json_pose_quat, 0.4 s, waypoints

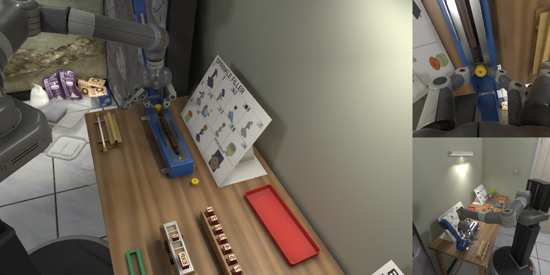R 617 -75 97, 0 0 -100, -55 83 -1, 24, tips 0 -26 176, 30 125 157, 0 22 178, -30 121 160. Base. Camera -217 -700 868, 67 32 -67, 48 -88 6
{"arm": {"position": [0.617, -0.075, 0.097], "rotation": [0.001, -0.287, 0.958, -0.002], "gripper": 0.024, "thumb": [0.000, -0.026, 0.176], "index": [0.030, 0.125, 0.157], "middle": [0.000, 0.022, 0.178], "ring": [-0.030, 0.121, 0.160]}, "base": [0.000, 0.000, 0.000]}

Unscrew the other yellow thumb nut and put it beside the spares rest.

{"arm": {"rotation": [0.001, -0.368, 0.930, -0.003], "gripper": 0.005, "thumb": [0.000, -0.016, 0.173], "index": [0.030, 0.121, 0.160], "middle": [0.000, 0.007, 0.173], "ring": [-0.030, 0.120, 0.160]}}
